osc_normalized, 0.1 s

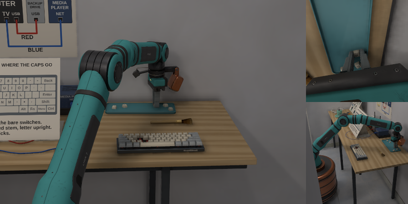R 943 394 776, 0 0 -100, 54 84 0, 18. Base. Camera -563 -982 1486, 69 64 -33, 68 -73 1

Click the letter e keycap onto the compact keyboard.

[-0.001, -0.002, 0.002, 0.000, 0.000, 0.000, 0.74, 0.000, 0.000, 0.000]
